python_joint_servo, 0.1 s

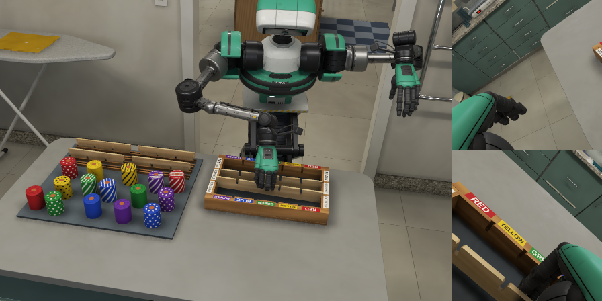R joints 87 32 -80 94 44 -75 67, 617 -60 64, 3 2 -100, 100 -4 3, 1, tips 15 37 125, 21 53 126, 4 52 124, -13 49 122, -28 49 110. L joints 110 90 -64 119 89 -88 29, 442 363 293, 0 0 -100, -100 0 0, 96, tips 15 12 123, 21 -106 124, 4 -106 125, -13 -107 122, -28 -104 102. Torso joints 188. Base. Camera 1906 -221 1057, -83 0 -55, -1 100 2
right.servo_j([1.527, 0.551, -1.402, 1.645, 0.764, -1.316, 1.177])
right.gripper.move(0.001)
right.move_thumb(0.015, 0.037, 0.125)
right.move_index(0.021, 0.053, 0.126)
right.move_middle(0.004, 0.052, 0.124)
right.move_ring(-0.013, 0.049, 0.122)
right.move_little(-0.028, 0.049, 0.110)
left.servo_j([1.918, 1.568, -1.120, 2.082, 1.549, -1.534, 0.514])
left.gripper.move(0.096)
left.move_thumb(0.015, 0.012, 0.123)
left.move_index(0.021, -0.106, 0.124)
left.move_middle(0.004, -0.106, 0.125)
left.move_ring(-0.013, -0.107, 0.122)
left.move_little(-0.028, -0.104, 0.102)
torso.move(0.188)
base.move(0.000, 0.000, 0.000)

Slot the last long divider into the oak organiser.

right.servo_j([1.516, 0.552, -1.406, 1.648, 0.752, -1.309, 1.186])
right.gripper.move(0.000)
right.move_thumb(0.015, 0.056, 0.118)
right.move_index(0.020, 0.043, 0.122)
right.move_middle(0.004, 0.050, 0.123)
right.move_ring(-0.012, 0.045, 0.120)
left.servo_j([1.918, 1.567, -1.120, 2.081, 1.549, -1.534, 0.514])
